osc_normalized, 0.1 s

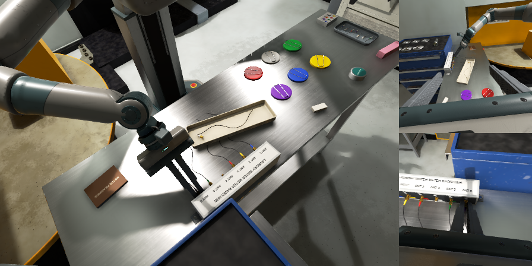R 719 -394 33, 65 2 -76, -8 -99 -9, 8. L 646 162 293, -6 -92 -38, -100 4 5, 128. Camera 900 -472 600, -46 30 -84, 67 74 -10

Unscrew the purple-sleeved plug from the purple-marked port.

[-0.003, 0.002, 0.002, -0.296, 0.023, -0.001, 0.99, 0.000, 0.003, 0.000, 0.000, 0.000, 0.000, -1.00]
